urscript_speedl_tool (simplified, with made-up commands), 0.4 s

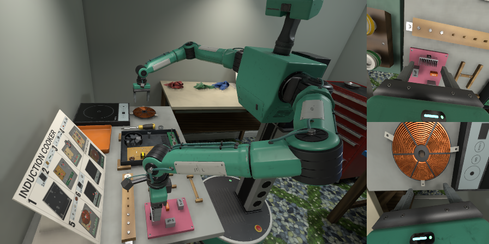R -230 592 1263, 0 100 0, -91 0 -40, 80. L -24 584 415, 1 100 0, -25 0 97, 72. Base. Camera 661, 6 50 86, 99 -12 0

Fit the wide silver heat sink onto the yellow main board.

right: speedl(in_tool([0.000, 0.000, 0.000, 0.00, 0.00, 0.00]), a=5)
right: rq_move(68)
left: speedl(in_tool([-0.002, 0.002, 0.082, 0.00, 0.00, 0.00]), a=5)
left: rq_move(87)
set_base([0.000, 0.000, 0.000])
